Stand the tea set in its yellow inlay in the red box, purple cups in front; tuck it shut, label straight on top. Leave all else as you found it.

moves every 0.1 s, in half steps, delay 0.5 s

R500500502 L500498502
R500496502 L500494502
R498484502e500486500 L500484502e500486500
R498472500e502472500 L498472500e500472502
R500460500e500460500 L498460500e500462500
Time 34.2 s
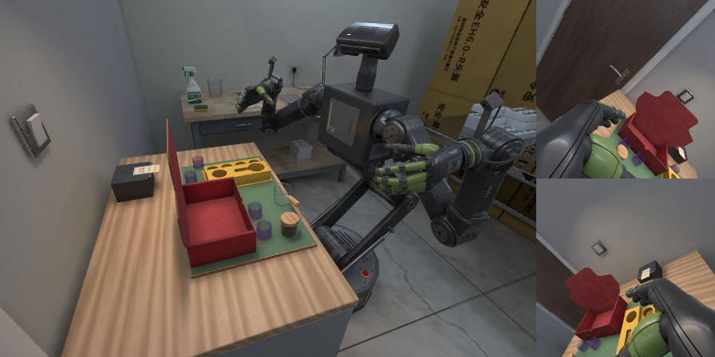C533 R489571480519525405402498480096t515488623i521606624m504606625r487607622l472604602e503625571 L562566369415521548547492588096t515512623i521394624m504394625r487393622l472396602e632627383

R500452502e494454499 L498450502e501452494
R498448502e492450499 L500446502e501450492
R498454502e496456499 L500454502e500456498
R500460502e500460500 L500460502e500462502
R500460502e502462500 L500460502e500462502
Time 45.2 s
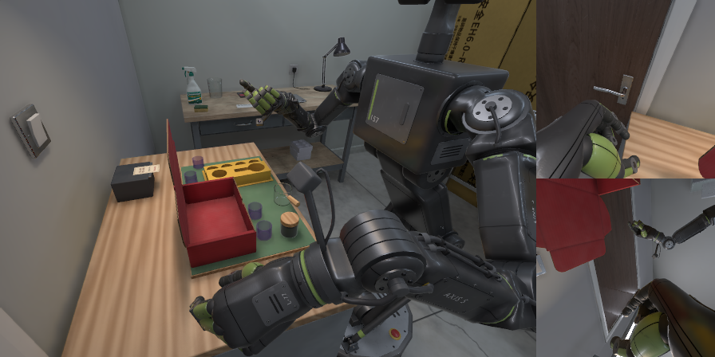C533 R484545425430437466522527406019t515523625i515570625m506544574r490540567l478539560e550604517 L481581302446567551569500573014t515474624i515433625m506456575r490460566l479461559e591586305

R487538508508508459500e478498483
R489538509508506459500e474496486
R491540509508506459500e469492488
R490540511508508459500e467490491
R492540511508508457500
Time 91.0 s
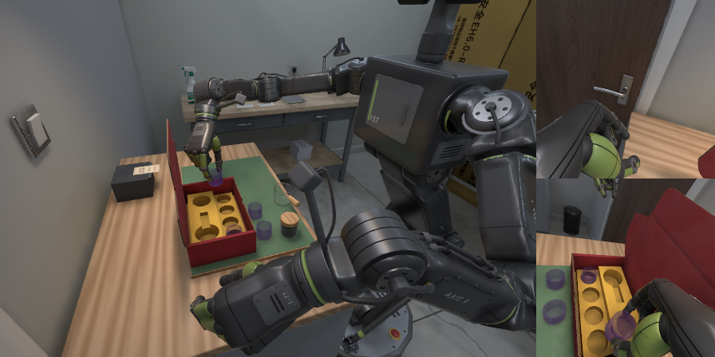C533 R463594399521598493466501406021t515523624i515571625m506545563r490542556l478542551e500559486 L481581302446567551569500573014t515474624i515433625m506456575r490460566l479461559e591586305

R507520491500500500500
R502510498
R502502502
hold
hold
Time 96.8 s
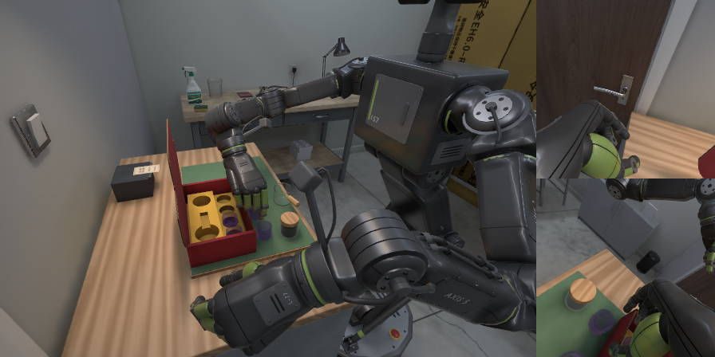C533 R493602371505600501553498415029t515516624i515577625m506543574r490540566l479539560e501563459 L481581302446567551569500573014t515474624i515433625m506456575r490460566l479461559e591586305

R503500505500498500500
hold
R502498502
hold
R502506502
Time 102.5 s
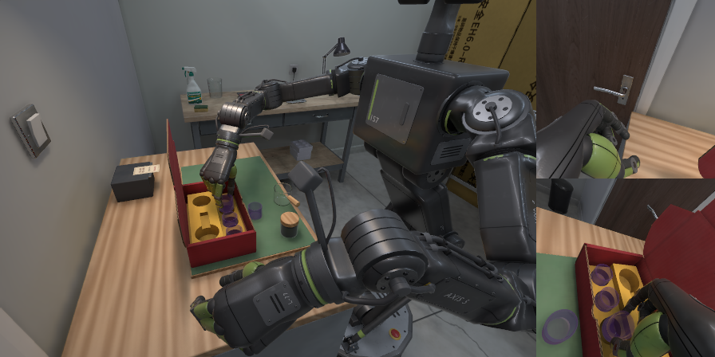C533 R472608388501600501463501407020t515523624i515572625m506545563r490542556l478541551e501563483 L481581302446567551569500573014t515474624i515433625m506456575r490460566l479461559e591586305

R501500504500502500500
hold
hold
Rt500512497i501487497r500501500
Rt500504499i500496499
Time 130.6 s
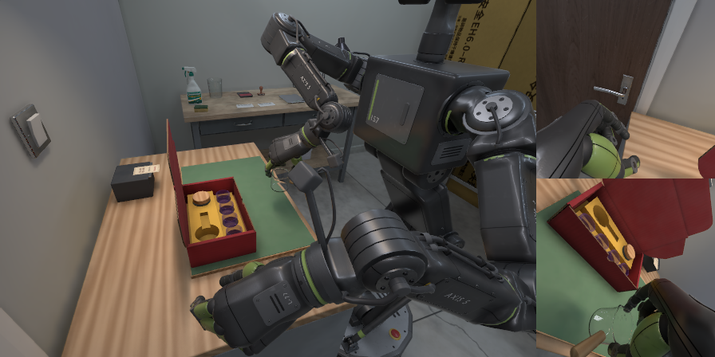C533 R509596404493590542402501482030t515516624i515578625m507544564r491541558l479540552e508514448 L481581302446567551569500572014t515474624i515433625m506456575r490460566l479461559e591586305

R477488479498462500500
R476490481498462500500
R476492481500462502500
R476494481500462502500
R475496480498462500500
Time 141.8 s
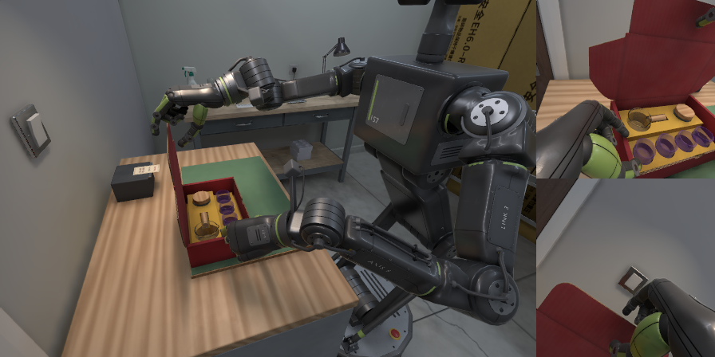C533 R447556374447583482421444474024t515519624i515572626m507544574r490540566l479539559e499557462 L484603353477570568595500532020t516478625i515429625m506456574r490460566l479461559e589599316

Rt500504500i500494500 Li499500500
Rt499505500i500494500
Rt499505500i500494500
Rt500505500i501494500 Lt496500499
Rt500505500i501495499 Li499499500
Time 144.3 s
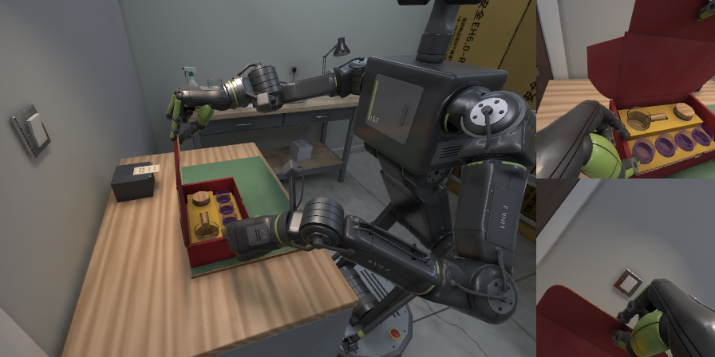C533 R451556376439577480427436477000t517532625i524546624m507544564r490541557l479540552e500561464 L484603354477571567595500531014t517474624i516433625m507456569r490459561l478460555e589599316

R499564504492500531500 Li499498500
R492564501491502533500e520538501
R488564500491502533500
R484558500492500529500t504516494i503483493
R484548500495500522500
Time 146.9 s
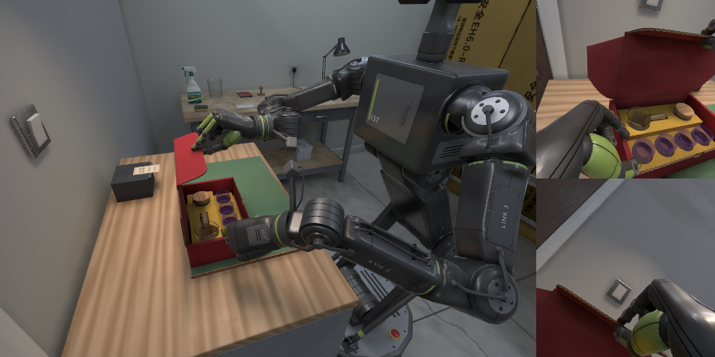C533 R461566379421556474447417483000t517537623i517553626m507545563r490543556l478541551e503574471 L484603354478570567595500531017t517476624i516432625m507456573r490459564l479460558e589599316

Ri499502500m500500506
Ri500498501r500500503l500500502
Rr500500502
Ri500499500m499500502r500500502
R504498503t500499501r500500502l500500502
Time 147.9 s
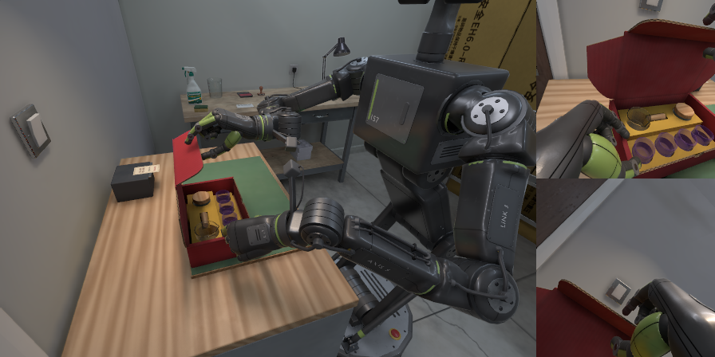C533 R460566379421556474447417483020t515523624i515572626m506543574r490540565l478540557e503574471 L484603354478571567595500531017t517476624i516432625m507456573r490459564l479460558e589598316

R537492554485500480500e503504539
R529504567482500473500
R516512573480500471500
R500520575478500471500 L502496498
R484524570476500470500 L502490498
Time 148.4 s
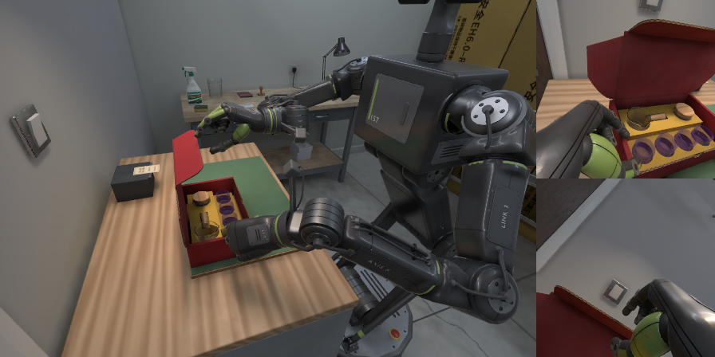C533 R466562383423557472445418485021t515522625i515572625m506543574r490540566l479540559e504574473 L484603354478570567595500531017t517476624i516432625m507456573r490459564l479460558e589598316

R468526566478500469500e527502579 L501480494
R457528561478500469500e526494574 L499470492500498502500
R448530553478502469500e525494564 L493464481502490502500t500502500i500499500m500500501r500500502l500500502
R443530548478500471500e525496552 L483462465502482502500
R438528542478500471500e518492541 L469458447502474502500
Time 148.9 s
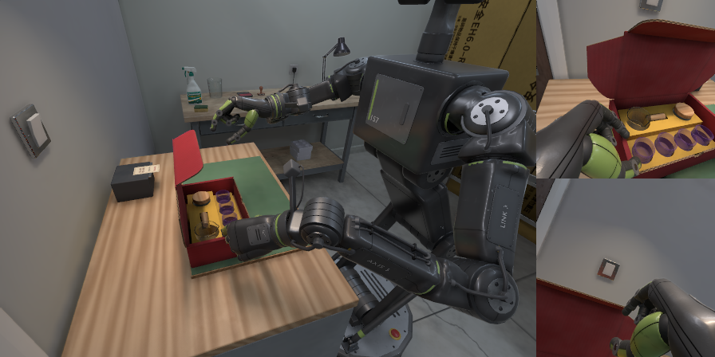C533 R471566401440569460425434499021t515522625i515572625m506543574r490540566l479540559e507578489 L484603354478571567595500531017t516476624i515431625m507456573r490459564l479460558e589599316

R434530537478500469500 L458456438504468503500
R431524531478502471500 L453456435503466505500
R430524522478502471500 L450458438501466504500
R432520511478500473500 L453462449501468504500
R437514501479500475500 L457468464501472504500
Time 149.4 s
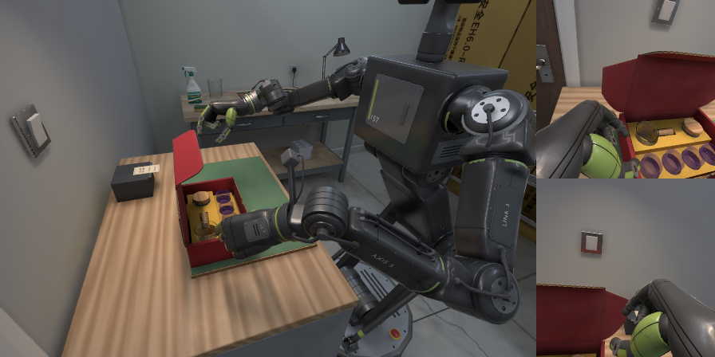C533 R458575415462574445409460510021t515522625i515572625m506543574r490540566l479540559e514578508 L481595347470570565591501541020t515477624i515429625m507456574r490459566l479461560e587596315

R458508494486500482500 L469478479502480502500
R479504493493500491500 L483488494502488502500
R495500495497500495500 L496494499
R502498498
hold
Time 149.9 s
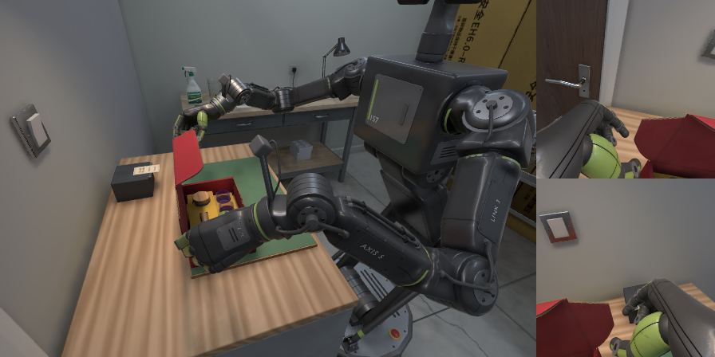C533 R441581420480570431402488516021t515522625i515572625m506543574r490540566l479540559e515576510 L468585332451567556577502564020t515478624i515429625m507456574r490459566l479460560e578592316

hold
hold
hold
hold
R502498498
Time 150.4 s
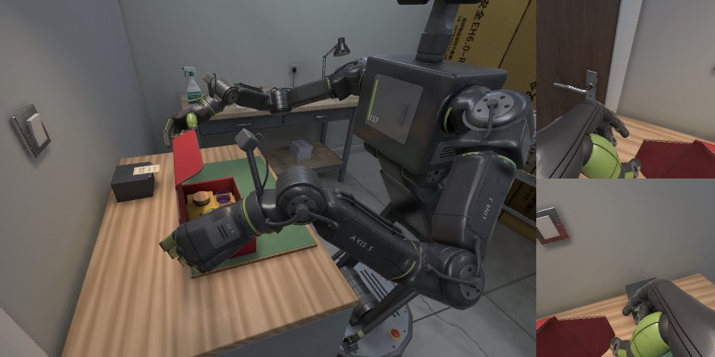C533 R434583419487566426401499516021t515522625i515572625m506543574r490540566l479540559e512576506 L463582329445566551569502572020t515478624i515429625m507456574r490459566l479460560e573591318

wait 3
R503498496t500507499i500495500 L497498504500500498500t500496500i500504500
R501496490 L495498509
R503496482500500498500i500495500 L493498519
R505498477t500504500i500495500 L492498525500498498500t500497500i500504500
R508498475i500495500 L492498525
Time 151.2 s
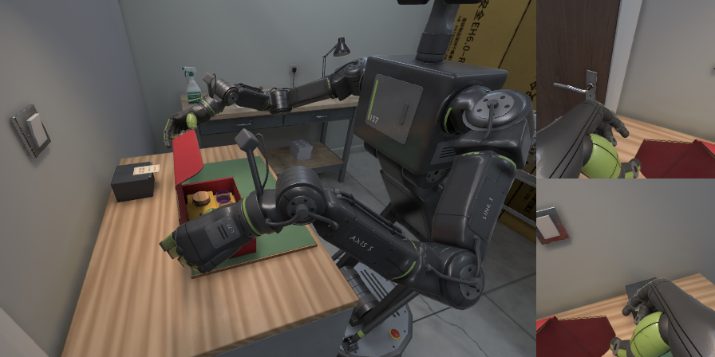C533 R434583419487566426401499516021t515522625i515572625m506543574r490540566l479540559e512576506 L463582329445566551569502572020t515478624i515429625m507456574r490459566l479460560e573591318

R509496477t500503500i500495500e492496485 L495496522500500500500t500497500i500504500
R508496485t500503500i500495500 L500496512t500497500i500504500
R505496493t500504500i501495500 L501498506i500504500
Rt500504500i501494500 L502500502t500497500i500504500
Rt500504500i501494500 Lt500497500i501504500
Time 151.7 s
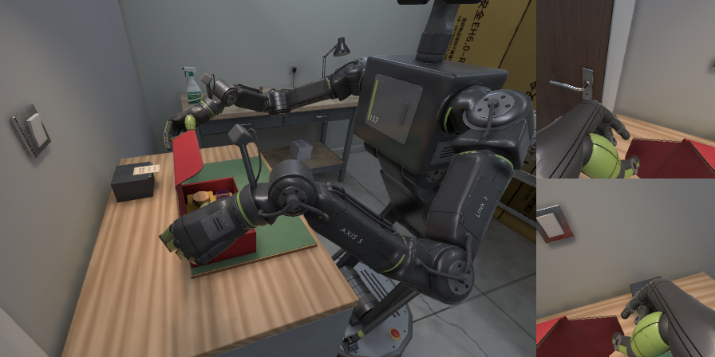C533 R434583414488566426401500516010t515529624i515565626m507543574r490540566l479540559e511576503 L460582333446567551569501572013t515473624i515434625m507456574r490459566l479460560e571591320

Rt500504500i501494500 Lt500497500i501504500
Rt500504500i501495499 Lt500497500i501504500
Rt500504500 Lt500502500i500504500
Rt500503499i500495499 Li500504500
Rt501510496i501489496m500500497r500500498l500500498 Li500504500
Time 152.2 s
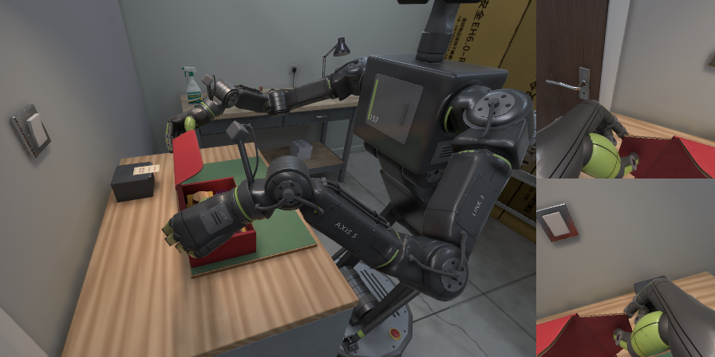C533 R435583411488566426401500516001t515534624i516557626m506543574r490540566l479540559e510576501 L460582335446567551569501572006t515469624i516440625m507456574r490459566l479460560e569591321

Rt502515494i503483493r500500497 Lt500500501
Rt502517494i503483493m500500497r500500497l501500497 Lt500494499i501504498r500500499l500500499
Rm500500497r500500497 Lt500495500i500502500r500501500l500501500
Rm500500497r500500497l501501498 Lt500495500
Rt501517494m500500497r500500497l500500498 Lt500497499i500502499
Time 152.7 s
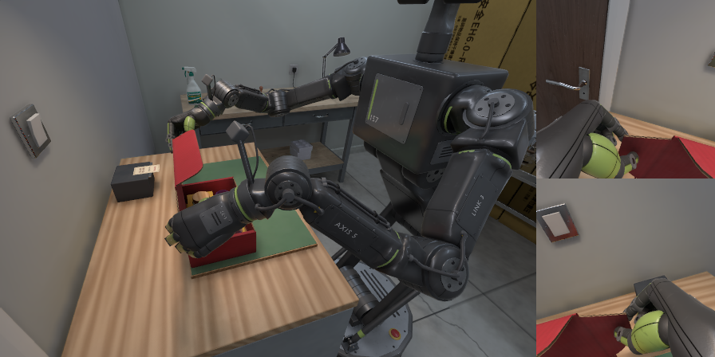C533 R435583411488566426401500516000t515537625i516553626m506543574r490540566l479540559e510576501 L460582335446567551569501572003t515469624i516446626m507456574r490459566l479460560e569591321

R504494501m500500497r500500497l500500498 L504496501t501491497i502509496m500500498r500500498l500499498
R504492501 Lt502485494i503514493m500500497r500500497l501500497
Rt502516494m500500497r500501497l500501498 L504496499t502485495m500500497l501500497
Lt502485495i502513494m500500497r500500497l501500497
Rm500500497l500501498 Lm500500497r500500497
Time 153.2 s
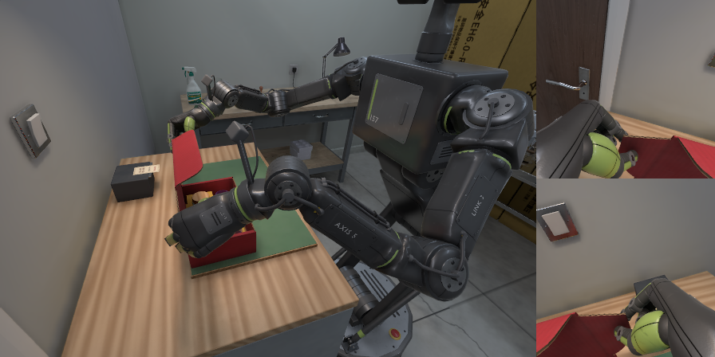C533 R435583411488566426401500516000t516538624i520550625m507544569r490540561l479540555e510576501 L460582335446567551569501572000t515466625i516448626m507456574r491460566l479461560e569591321

Rt503516494m500501498r499501498 Li498513494m500500497l500500498
Li494512494m500500497r500500497l500500498
R506500501500504500500 L506496503500498500500
R512500500500510500500r500502499l500501499 L511498506500492500500t501485495i495513494m500500497r499500497l500499498
R522500499500518500500 L517500508500484500500
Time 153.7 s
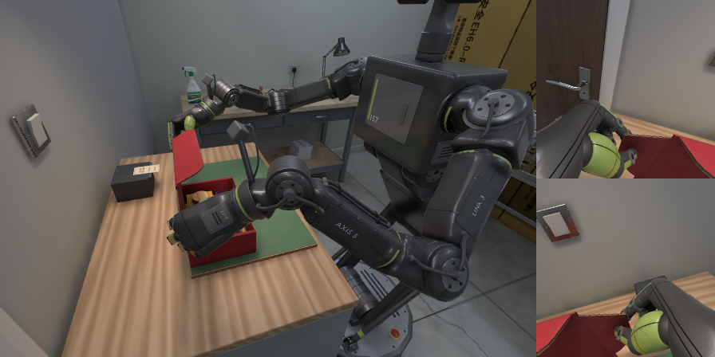C533 R436582411488566426401500516000t516538624i520551626m507544565r490541558l479541553e510576501 L460582335446567551569501572000t516463623i521451624m507456570r491460563l479461556e569591321

R531500498500524500500 L524500514500478500500
R533498495500526498500 L525500520502474500500t506485495i502513495m500499498r500499499l500499499
R534496489500524498500 L523500525502474500500
R533496480500522500500t505515494i500483492 L518500531500476500500
R534498474500522500500 L513500534500478500500t507488496i503516493r500498499l500499499
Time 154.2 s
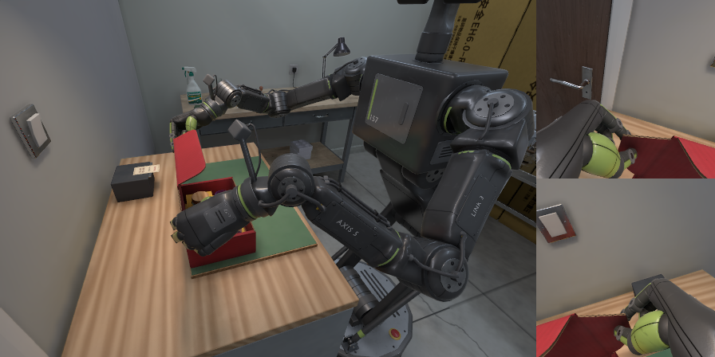C533 R437583411484566427402500521000t516538624i520551626m507545563r490543556l478542551e510576501 L461582336444567549566501575000t514463623i517451624m507456565r490460558l479460553e570591322

R533498468500520500500 L511500540502478500500
R529498468500522500500t507512495i503482493 L506498541502476500500
R525498469500520500500e489504450 L503498539500478498500
R521498469500516500500e488500454 L499496538500482500500
R516496472500512500500t499515494i498481491 L495498534500488500500t501486495r499499499e477494521
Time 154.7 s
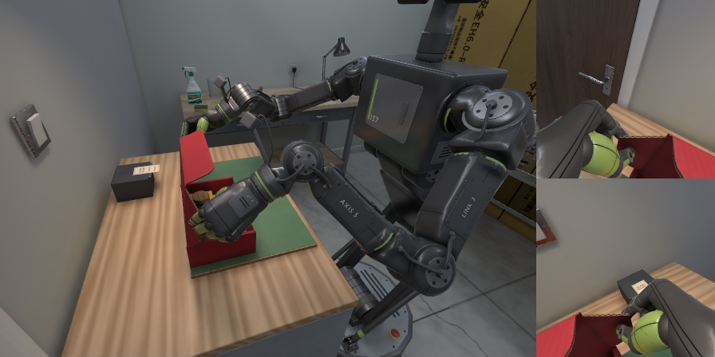C533 R443583411468567433410501544000t514541623i517553626m507545563r490543555l478542550e511581497 L466582340433566534546501589000t514460623i516448626m507455563r490459557l478459552e570597327

R514494476 L494498525e485488506
R509494481 L497498518500500500500e490490501
R508496487498498500500 Lt499487495
hold
hold
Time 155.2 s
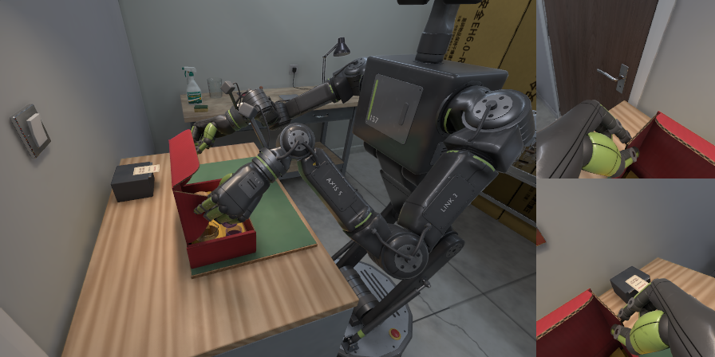C533 R448583405455567441421501561000t522537624i523552626m507545563r490543555l478542550e509583485 L467582348428566519526500597000t520463624i519448626m507455563r490458556l478458551e564599337

hold
R513502496499494504500 L508504517499504504500
R520508501497494508500 L517512523499504510500t497487495i501518492
R532516504494496513500 L529522524496506516500
R538524505493496519500 L537530525493506521500
R540532506493496521500 L537538525493504523500
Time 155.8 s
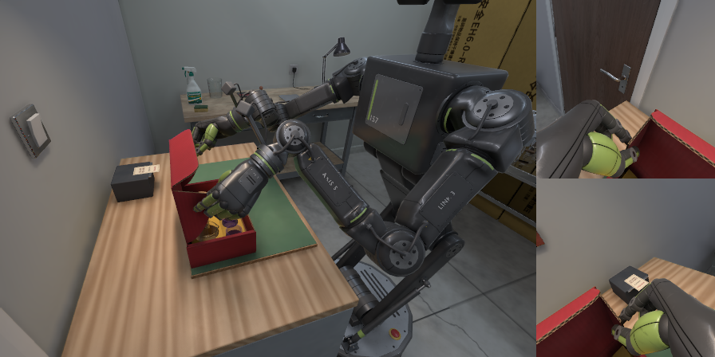C533 R449583403453567442423501563000t520538624i519553626m507545563r490543555l478542550e508583482 L466582349427567517523501597000t520462624i519447626m507455563r489457556l478458551e562597337

R538536505493496519500 L535544523495504522500
R534538505494496517500 L530542518496506516500e560526488
R528536504494496515500 L525538512496506512500
R520526503496496512500 L518528504497506506500
R512518502 L510518499500504502500
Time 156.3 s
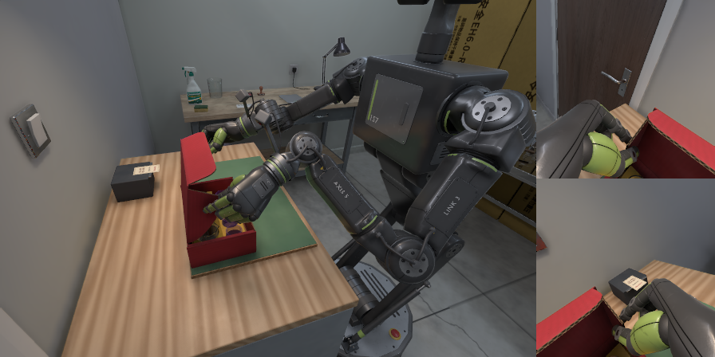C533 R454586405447560440423494563000t519537624i519553626m507545563r490543555l478542550e512588487 L472585351420558514522508597000t519462624i519446626m507455563r489457556l478458551e570604337

R508510499500496500500 L504512501
hold
hold
hold
Rt500509497i499490496
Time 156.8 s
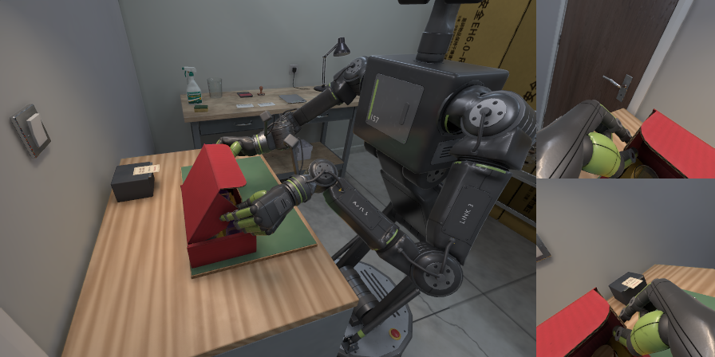C533 R460593408438547437424486564000t518537624i520553626m507545563r490543555l478542550e521596494 L478592353411545511521516596000t517463624i519446626m507455563r489457556l478458551e585610335

Rt501500500i500499500
Rt500498500i500502500 L502508502
R506502499t500495500i501503500 L504508503
R506500501t499489500i500513499m500499503r500499502l500499501e495492507 L504510503
R509496505t498487500i499518498m500500506r500496504l501498505 L504510503498504498500t501487495
R518486517502498500500t498491500i497514498m500499507r500499505l500498504
R526480528504496499500t498496500i496505499m500500506r500499503l501498506
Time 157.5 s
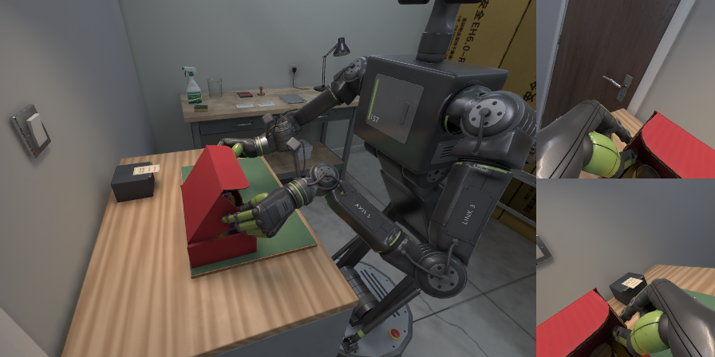C533 R461594408437545436424484563000t518537624i519555627m507545563r490543555l478542550e521596495 L479593352411544512521517596000t517463624i519447626m507455563r489457556l478458551e586611335

R531476535512492498500i497499500m500500505r500501504
R535472535520488499500i499498501r500500504l501499504
R538468532527484498500
R541468524529480496500m500500501r500500502e487456538
R541464512531480496500r500500502e479456521
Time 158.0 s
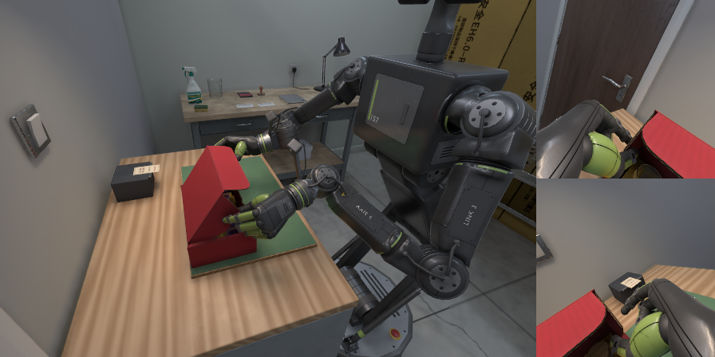C533 R463593410439546436423484562019t517524624i518571625m507544569r490541559l478540554e521595498 L479594352411543512521517596000t518463624i519447626m507455563r489457556l478458551e587611334

R539460497531480496500e472460500
R533458482531480496500r500499501
R527458469531480496500
R516458460531480496500
R506460454531480494500 Lt500487496i500519492
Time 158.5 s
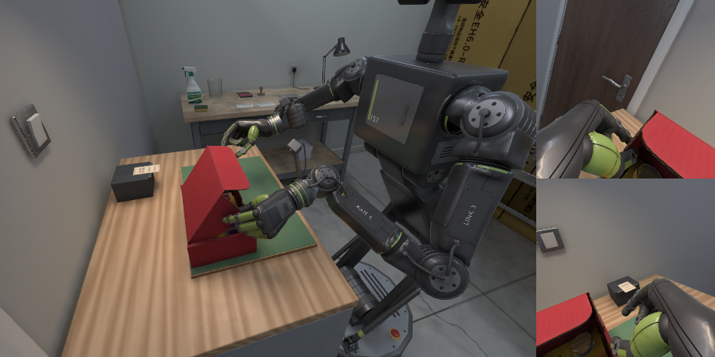C533 R474586419449562440415474545019t515523624i515571626m507544574r490541565l479539559e520587509 L479594353411543512521518596000t518463624i519447626m507455563r489457556l478458551e587611334

R499462451531480494500
R493466449531480496500
R487472448531480496500 Li500519491
R481478449531480496500
R475484450531480496500e479454451
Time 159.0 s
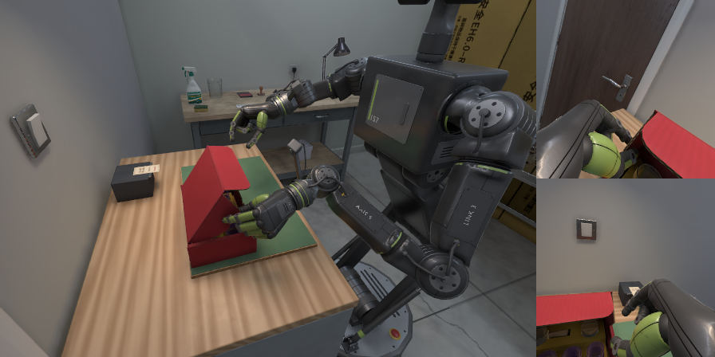C533 R481576413462579452407468519019t515523624i515571626m507544574r490540566l479539559e511577501 L479594353411543512521518596000t518463624i519447626m507455563r489457556l478458551e587611334

R470490451531480498500 Lt500486495i503516493
R465498459529480498500
R466508467527482498500
R475512480518486499500
R485510490512492500500
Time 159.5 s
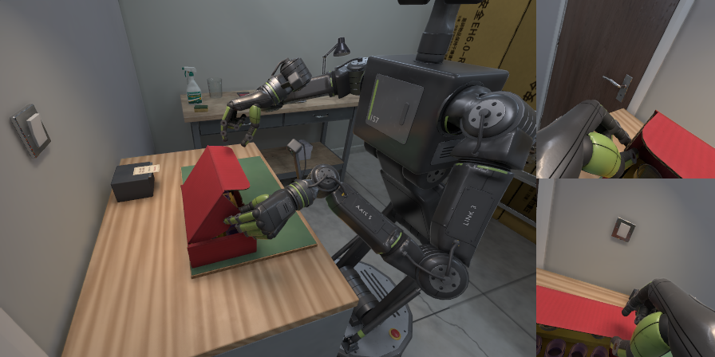C533 R478569399473592472405470491019t515523624i515571626m507544574r490540566l479539559e501566484 L479594352411543512521517596000t518464624i517449625m507455563r489457556l478458551e587611334

R494504497504496499500
Lt498486495i502517492
hold
hold
hold
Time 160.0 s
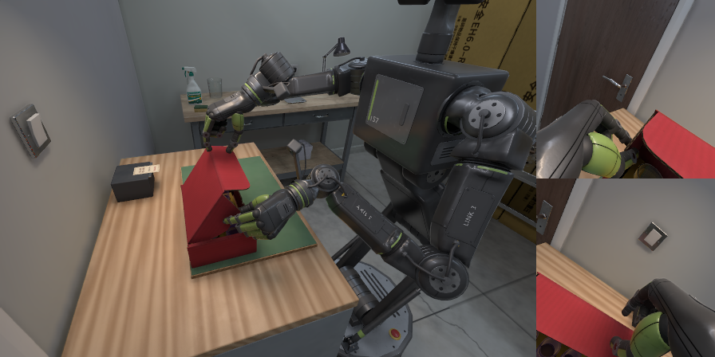C533 R470571390478597491408477470019t515523624i515571626m507544574r490540566l479539559e499557474 L479594352411543512521517596000t519464624i518449625m507455563r489457556l478458551e587611334

hold
R502500502
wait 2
Lt497487495
hold
R502500500
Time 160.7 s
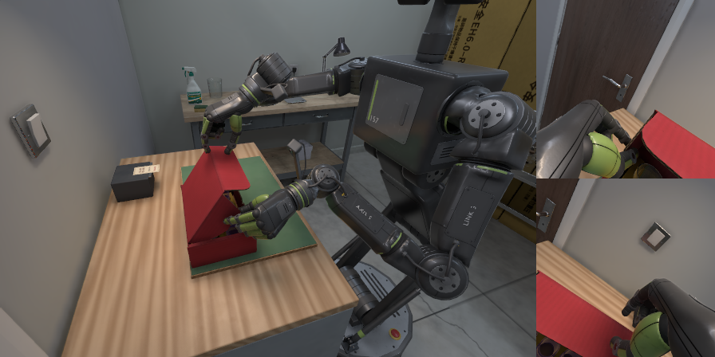C533 R469571390479597492408478468019t515523624i515571626m507544574r490540566l479539559e499557473 L479594352411543512522517596000t518464624i517449625m507455563r489457556l478458551e587611334

R502506500500500502500
R502512500
R500518500500500502500
R498524500499500504500
R496524499
R494522499500500502500
R496520501499500504500
R498520502497500504500
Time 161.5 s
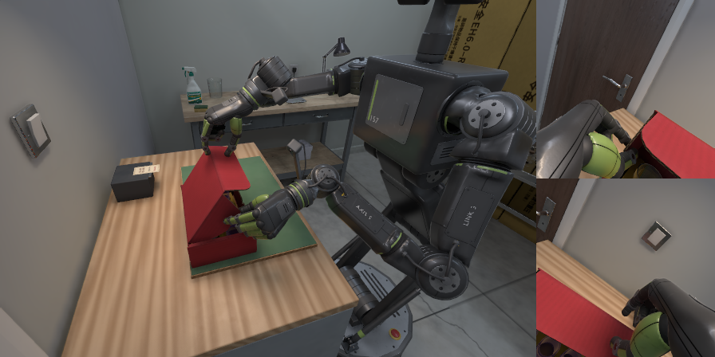C533 R469573390478597492408477468019t515523624i515571626m507544574r490540566l479539559e499558474 L479594352411543512522517596000t517464624i517449625m507455563r489457556l478458551e587611334

R500516502497500504500
R500512502
Rt499499501
Rt499498501
hold
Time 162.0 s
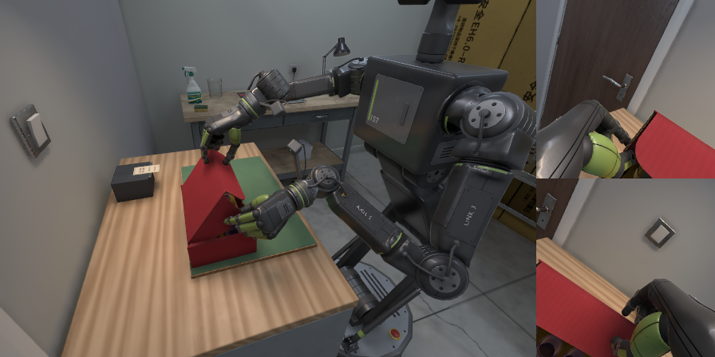C533 R468579390476597491409474468018t515524624i515571626m507544574r490540566l479539559e500562475 L479594353411544512522517596000t517464624i517449625m507455563r489457556l478458551e587611334

R500504502
Rt500497501 Lt498489497i502514494
Lt499496499i501505498
Lt500501500i500499500
Rt499497500 Lt501503500i500497500
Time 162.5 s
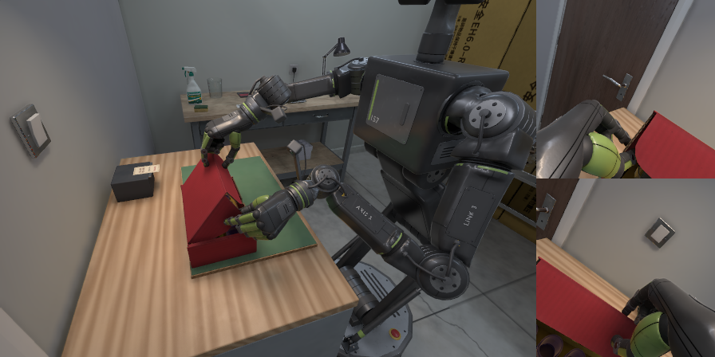C533 R467581389474596490409472469017t515525624i515571626m507544574r490540566l479539559e500564476 L479595353411544512522517596000t516464624i517449625m507455563r489457556l478458551e587611334

Lt501504500i500495500
Lt500513500i499482499m500502503r500502504l501502503
Lt499510500i498481499m500501507r500501503l500501503
Lt499504500i499489500m500500506r500502506l501502505
Lm499500506
Rt500499500 Li500502501m499500505
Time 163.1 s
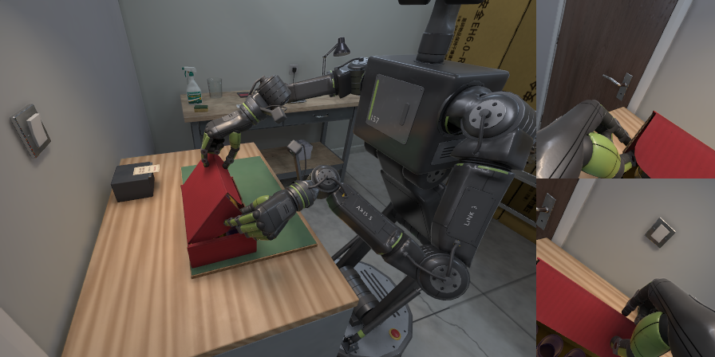C533 R467581389474596490409473469019t515524625i515571626m507544574r490540566l479539559e500564476 L480595353411544513522517596000t516466624i517447625m507455563r489457556l478458551e587611334

Lm500501503r500500502l500500502
Lm500500502r500500502
L504498503l500500502
Rt500500501 L510496503r500500502
L516494504r500500502l501500501
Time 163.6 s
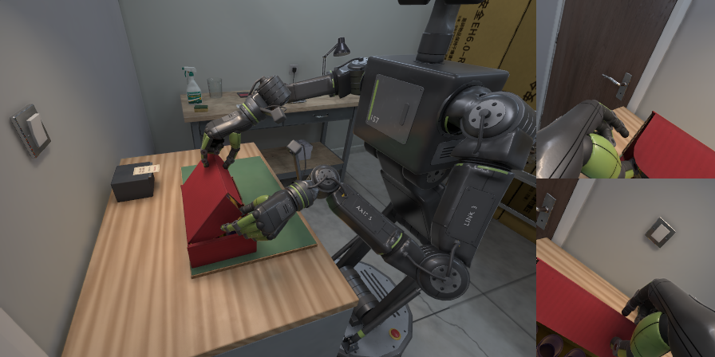C533 R467581389474596490409473469020t515522624i515571626m507544574r490540566l479539559e500564476 L479595353411545513523517596018t515476624i515429625m507456570r490460562l478461556e587611334

R502502502500500502500 L529490506l501500501
R502504502499502504500t499500500 L543486508e521502493
R510512503499502510500 L555478498e531498482
R517522506496500518500t499500500 L559472480e536494471
R523532509492500527500e511528526 L556466459e538486457
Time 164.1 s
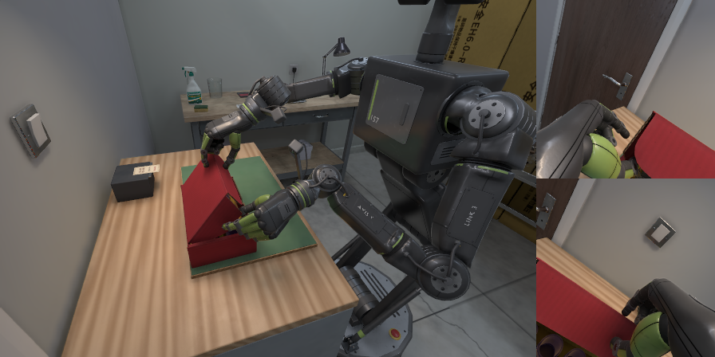C533 R467581389474596490409473469020t515522624i515571626m507544574r490540566l479539559e500564476 L480595353411545513523517596017t515475624i515431626m506457574r490460564l478461558e587611334

R527538512490500531500 L549460442e540476447
R525540510489500533500 L538458431e541466441
R523540509489500533500 L533460424e543456439
R517532508490500525500 L528462419e547452438
R511522506494500517500t500500499i499499500 L523464420e548450444
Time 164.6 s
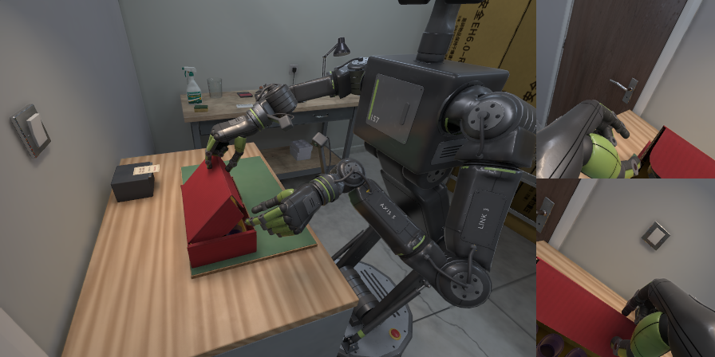C533 R469583390467594488411465470019t515523625i515571626m507544574r490540566l479539559e501566477 L492590352411544513523517596017t515475624i515431626m506457574r490460566l479461559e594611330

R506512503 L519472438e540456457
Rt501500500 L512480457e530468472
Ri500498499 L507490479e514484488
Le505496497
Rt502500500
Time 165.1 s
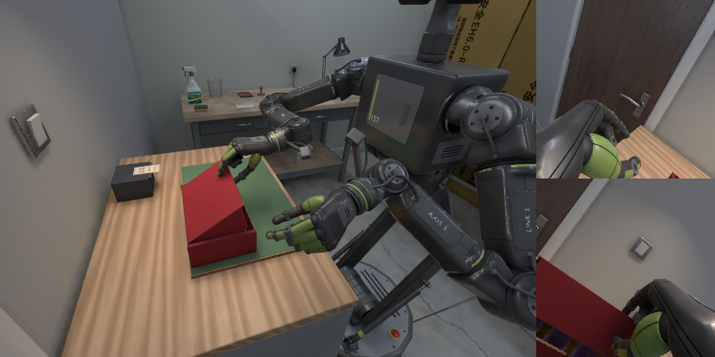C533 R475592392442579479425439475019t514523625i515571626m507544574r490540566l479539559e505575483 L503579330411544513523517596017t515475624i515431626m506457574r490460566l479461559e607601314

hold
Rt501504499i501496499
Rt501507499i501493499m500500498r500500498l500501498
Rm500500497r500500497 L500498502
R500500502
Rm500500498r500501498l500500499 L499498504
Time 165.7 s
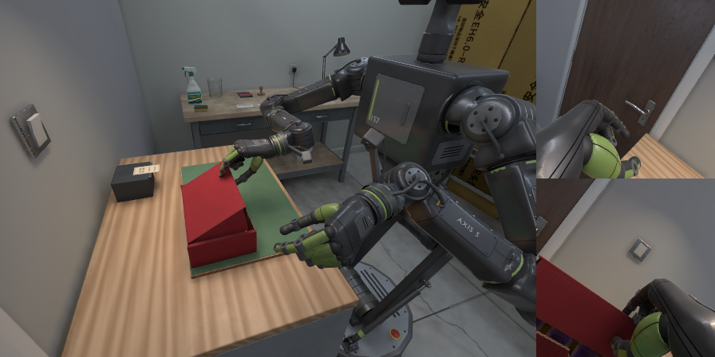C533 R475593392440578479427437475019t514523624i515571625m507544574r490540566l479539559e505577484 L506576322411544513523517596017t515475624i515431626m506457574r490460566l479461559e614594307

Rl500500499
Rm500500498l500500499
Rr500500499l500500499
R502504502499500504500m500500498r500500498l500501498
R503508505497500508500
R507514505497500508500m500500498r500501498
